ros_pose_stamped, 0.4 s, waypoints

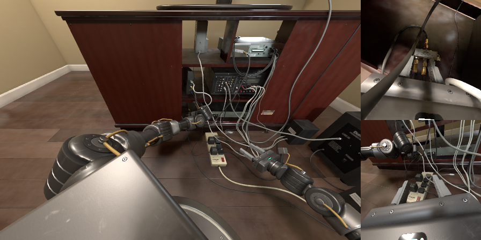R 613 73 97, 32 92 -24, 94 -33 0, 60. L 702 514 22, 32 72 -61, 91 -42 -3, 38. Head 45 41. Camera 110 59 616, 53 53 -66, 70 -71 0
right_pose: {position: {x: 0.6135, y: 0.0731, z: 0.0967}, orientation: {x: -0.642, y: -0.457, z: -0.503, w: 0.356}}
right_gripper: {position: 0.0596}
left_pose: {position: {x: 0.7025, y: 0.5139, z: 0.0223}, orientation: {x: -0.761, y: -0.476, z: -0.364, w: 0.249}}
left_gripper: {position: 0.0376}
head: {pan: 0.780, tilt: 0.722}

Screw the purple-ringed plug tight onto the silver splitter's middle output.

right_pose: {position: {x: 0.6135, y: 0.0732, z: 0.0966}, orientation: {x: -0.642, y: -0.457, z: -0.503, w: 0.356}}
left_pose: {position: {x: 0.6989, y: 0.5168, z: 0.0347}, orientation: {x: -0.743, y: -0.503, z: -0.399, w: 0.190}}
left_gripper: {position: 0.0377}
head: {pan: 0.782, tilt: 0.721}
